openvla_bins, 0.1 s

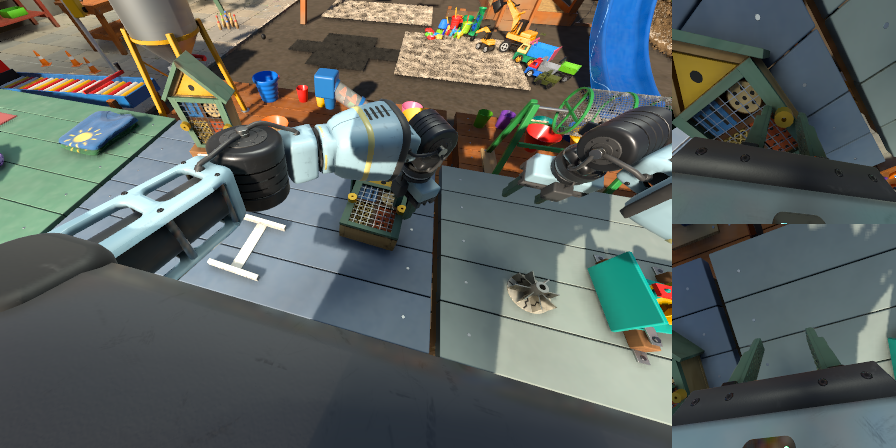R 437 -68 521, 12 25 96, 95 26 -18, 59. L 170 -40 575, 1 56 83, 41 75 -52, 34. Base. Head 15 56. Camera 532, 0 -56 -83

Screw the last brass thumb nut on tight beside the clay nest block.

128 128 128 128 128 128 137 128 128 128 128 104 93 80 128 128 128 128 128
